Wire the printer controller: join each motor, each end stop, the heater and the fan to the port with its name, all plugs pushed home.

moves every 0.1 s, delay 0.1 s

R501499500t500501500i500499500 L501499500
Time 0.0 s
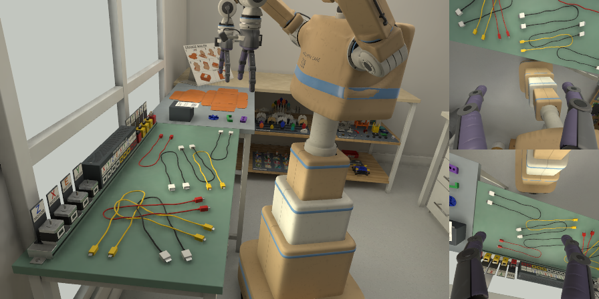C524 R505565567500600500517500402126t500426646i500574647e530486615 L521555495500600500483500598126t500575646i500426647e567475463

Rt500512500i500488500
R501500501
Rt500510499i500490499e501498499 L502499501
R501499501t500507499i500490499
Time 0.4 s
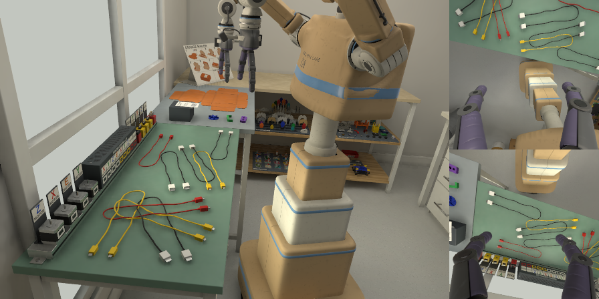C524 R505566567500600500517500402107t500438646i500561647e530485615 L521555495500600500483500598126t500575646i500426647e566475463

Rt500506500i500489500
Rt500505500i500488500
Rt500506500i500488500
Rt500507500i500488500
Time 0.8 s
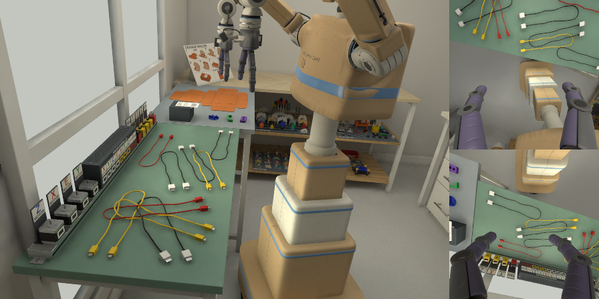C524 R505566567500600500517500402086t500445646i500548647e530485615 L521555495500600500483500598126t500575646i500426647e566475463

Rt500508500i500488500
R503498501t500508500i500488500
Rt500508500i500488500
Rt500508500i500488500
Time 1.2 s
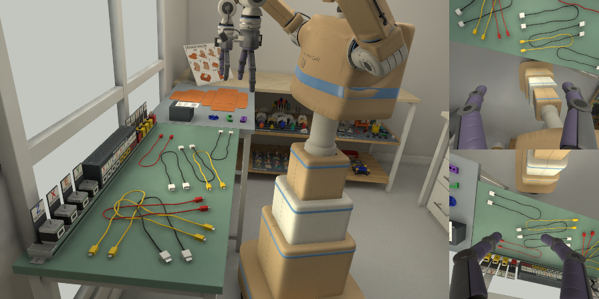C524 R505565567500600500517500402061t500456646i500533647e530485616 L521555495500600500483500598126t500575646i500426647e566475463

Rt500509500i500488500
Rt500512500i500495500
Rt500512500i500495500
Rt500512500
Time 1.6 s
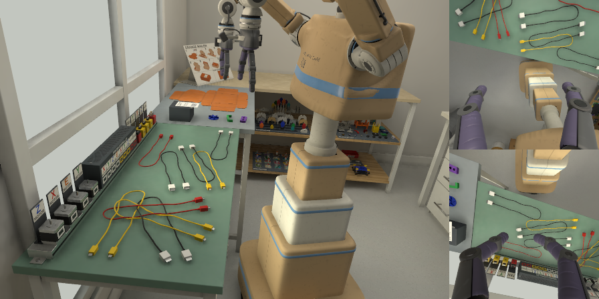C524 R505565567500600500517500402038t500469646i500524647e530485616 L521555495500600500483500598126t500575646i500426647e566475463

Rt500503500i500494499
Rt500514495i500476491
Rt500504499i500494498 B501501501
Rt500516495i500482492 B506504504
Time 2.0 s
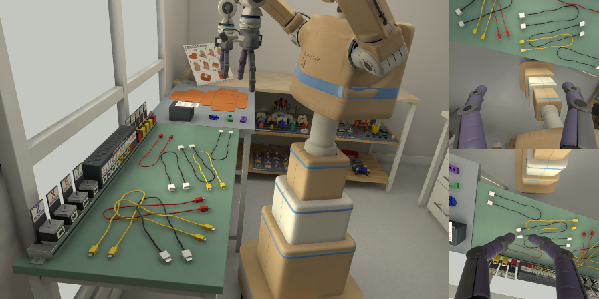C524 R505565567500600500517500402010t500481643i500508642e530485615 L521555495500600500483500598126t500575646i500426647e566475462

Rt500497503i500513505 B513510508
B521516513
Ri500515505 B527521517
B532524521
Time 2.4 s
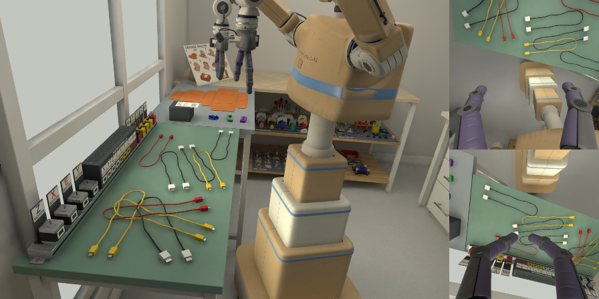C524 R498566556500600500521500402023t500479646i500519647e521485604 L516555485500600500479500598126t500575646i500426647e562476454

B537528524
B539529525
B539529524
B537528523
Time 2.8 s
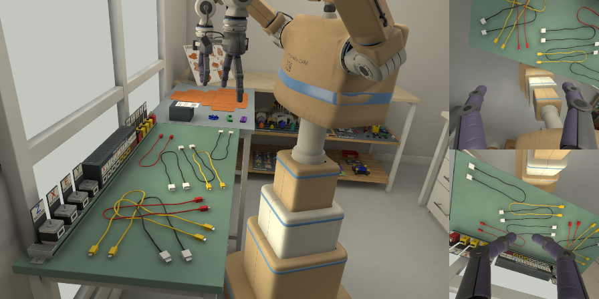C524 R484566533500600500528500404026t500478646i500521647e504485584 L507555463500600500472500596126t500575646i500426647e556475436

B534527522
B529522519
B524518515
B516512510
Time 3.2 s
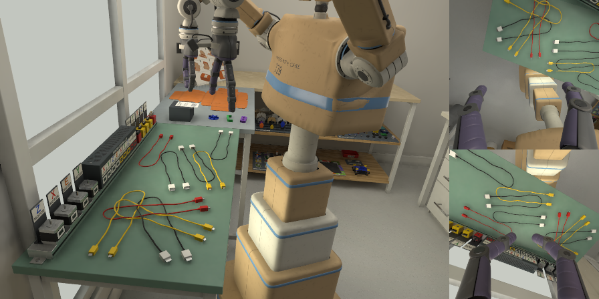C524 R474565513500600500533500406026t500478646i500521647e491485566 L502555445500600500467500594126t500575646i500426647e552475421

B508506506
hold
hold
R501499501
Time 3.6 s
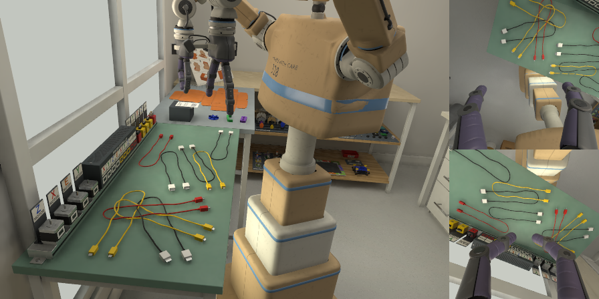C524 R473565511500600500534500406026t500478646i500521647e489485563 L501554443500600500466500594126t500575646i500426647e552475418

hold
hold
hold
hold
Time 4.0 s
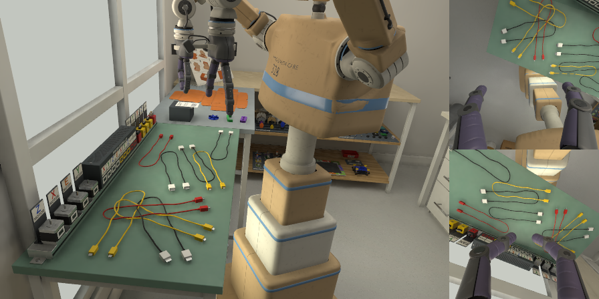C524 R473565511500600500534500406026t500478646i500521647e489485563 L501555442500600500466500594126t500575646i500426647e552475419

R501499502500501500500
R499504508500505501500e499500505
R496510516500510502500e497501513
R492517528499517503500e492507524
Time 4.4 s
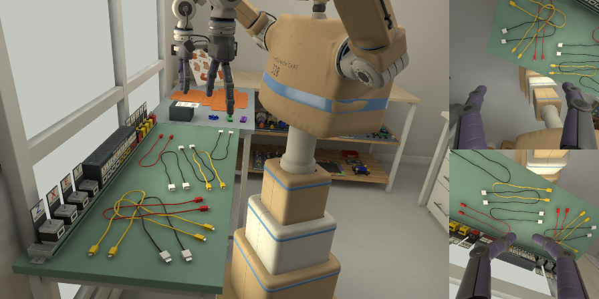C524 R472568514499600500527501404026t500478646i500521647e489485566 L501555442500600500466500594126t500575646i500426647e552475419

R488524539499525504500e487514533
R485530546499530505500e486519536
R484531547500531505500e489520533
R485532547501531505500
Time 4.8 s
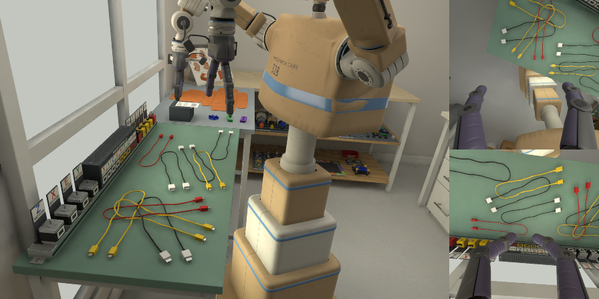C524 R464580532493600501486500401026t500478646i500521647e483492581 L501555443500600500466500594126t500575646i500426647e552475418

R485532546502531505500
R485532546503531505500
R485532545503531504500
R484533546503532504500
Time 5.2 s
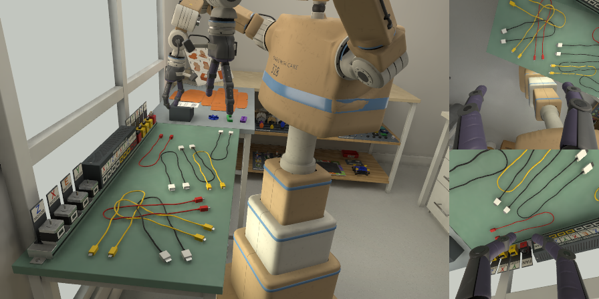C524 R456595552489599508443500418026t500478646i500521647e479502592 L501555443500600500466500594126t500575646i500426647e552475418

R484532545504531504500
R485533544504531504500
R485534544505531504500
R484535544505531503500
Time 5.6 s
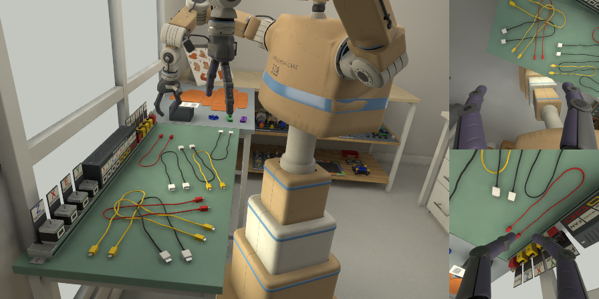C524 R448610572490598519412500453026t500478646i500521647e477513597 L501555443500600500466500594126t500575646i500426647e552475418

R484535542505531502500
R485535538505530502500
R487535534505528502500
R491528524503521501500e496533489
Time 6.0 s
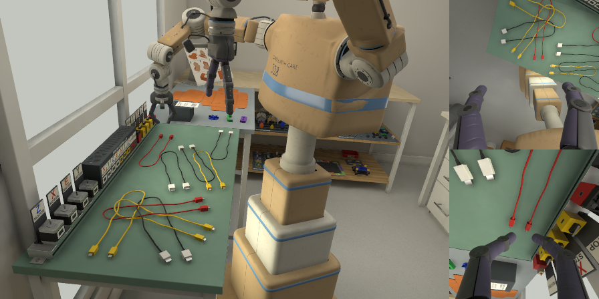C524 R441626589499596529400500497026t500478646i500521647e475526595 L501555443500600500466500594126t500575646i500426647e552475418

R495517513502513501500
R499508505501506501500
L502499499
hold
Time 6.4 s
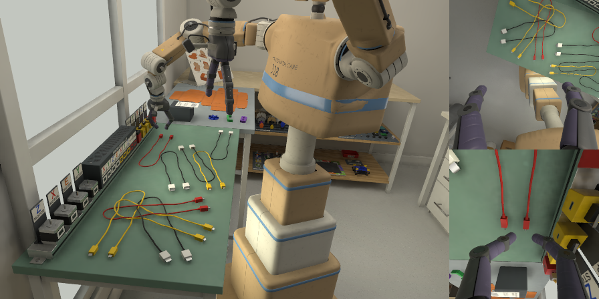C524 R439631593503595531400500509026t500478646i500521647e475532593 L501555443500600500466500594126t500575646i500426647e552475418

R501498499
R501499499
R501503499501500502500
R501509499501500505500
R502516498501500507500
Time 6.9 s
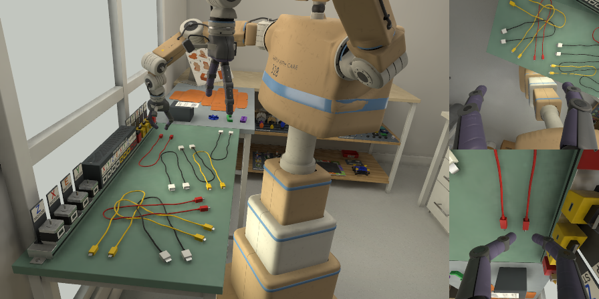C524 R439633593500595531400498508026t500478646i500521647e475534594 L501555443500600500466500594126t500575646i500426647e552476419

R502521498501500508500e504518505
R501518499501500506500e504519503
R501513500500500503500t500506500i500495500
R501506500
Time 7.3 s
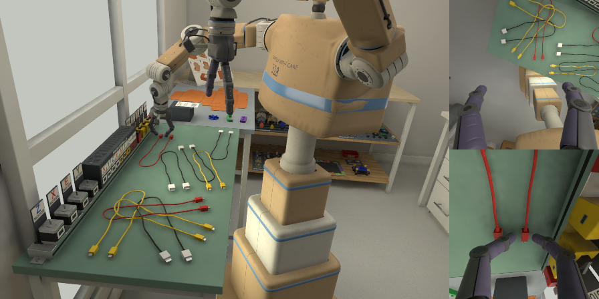C524 R439641592492594532401489509025t500479646i500521647e476540595 L501555443500600500466500594126t500575646i500426647e552475418

Ri500495500
Rt500505500i500495500
Rt500505500i500495500
Rt500505500i500495500
